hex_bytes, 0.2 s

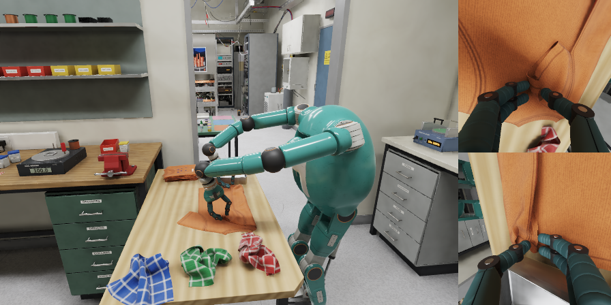R -7 635 1330, 47 88 4, -88 47 -9, 11, tips 0 -15 145, 12 13 147, -12 14 146. L -40 634 1015, 32 95 4, 89 -32 31, 18, tips 0 18 146, 12 -16 147, -12 -16 147. Base. Camera 668, -1 32 95, 100 2 0

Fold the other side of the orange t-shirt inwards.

7FF8147EE800800800CE38007E280180082A8048008218057FE7E87EC8128047FECA08008157FD8007DE8008007E47FF800800800
